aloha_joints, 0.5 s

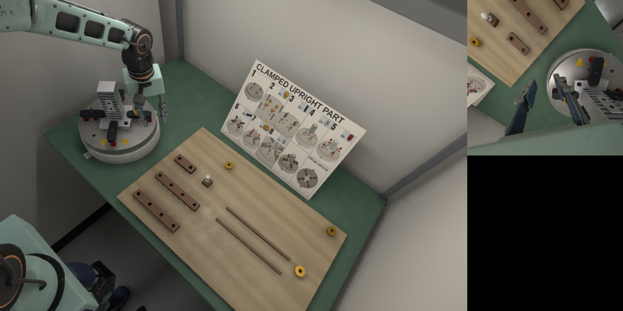R joints -45 37 -30 96 21 51 128, 518 201 159, 3 -2 -100, -86 51 -4, 44. Torso joints 441. Base. Camera 203 -291 821, 48 27 -83, 64 -76 12
[-0.786, 0.652, -0.524, 1.670, 0.365, 0.894, 2.236, 0.32, 0.441, 0.000, 0.000, 0.000]

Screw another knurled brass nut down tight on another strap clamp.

[-0.522, 0.603, -0.467, 1.785, 0.286, 0.748, 1.702, 0.32, 0.441, 0.000, 0.000, 0.000]
